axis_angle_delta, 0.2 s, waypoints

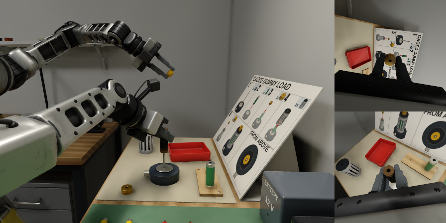R 542 3 120, 61 52 -60, 65 -76 0, 21. L 577 235 279, 79 2 -62, 60 -21 77, 26. Camera 484 -568 319, 11 97 -22, 99 -11 -1

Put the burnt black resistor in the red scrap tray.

right position: 0.0 -0.1 4.9; gripper: 0.0
left position: -0.1 -0.1 0.0; rotation: -0.08 0.05 1.00 0.5; gripper: 0.0
